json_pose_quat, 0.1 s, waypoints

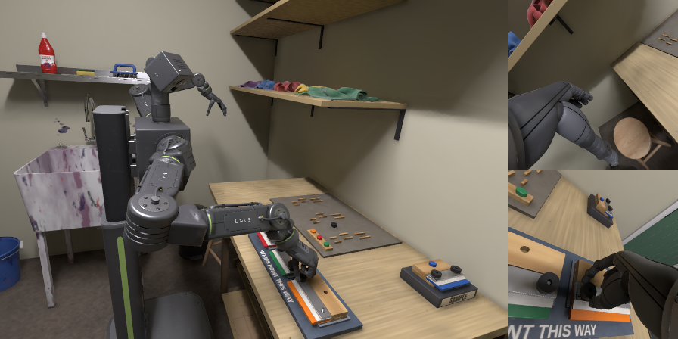R 356 -513 57, 0 0 -100, 87 -50 0, 3, tips -1 28 104, 26 49 105, 6 37 59, -9 35 52, -18 34 47. L 378 448 373, 0 0 -100, -100 0 0, 81, tips 13 10 103, 18 -89 104, 3 -90 105, -11 -90 102, -24 -88 86. Base. Camera -37 -1017 559, 39 87 -31, 92 -39 6
{"right": {"position": [0.356, -0.513, 0.057], "rotation": [0.002, 0.866, 0.501, 0.000], "gripper": 0.003, "thumb": [-0.001, 0.028, 0.104], "index": [0.026, 0.049, 0.105], "middle": [0.006, 0.037, 0.059], "ring": [-0.009, 0.035, 0.052], "little": [-0.018, 0.034, 0.047]}, "left": {"position": [0.378, 0.448, 0.373], "rotation": [0.001, 0.707, -0.707, 0.000], "gripper": 0.081, "thumb": [0.013, 0.010, 0.103], "index": [0.018, -0.089, 0.104], "middle": [0.003, -0.090, 0.105], "ring": [-0.011, -0.090, 0.102], "little": [-0.024, -0.088, 0.086]}, "base": [0.000, 0.000, 0.000]}

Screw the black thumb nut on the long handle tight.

{"right": {"position": [0.356, -0.514, 0.058], "rotation": [0.001, 0.865, 0.502, -0.002], "gripper": 0.000, "thumb": [0.012, 0.037, 0.103], "index": [0.019, 0.039, 0.101], "middle": [0.006, 0.037, 0.058], "little": [-0.018, 0.034, 0.046]}, "left": {"position": [0.378, 0.448, 0.372]}}
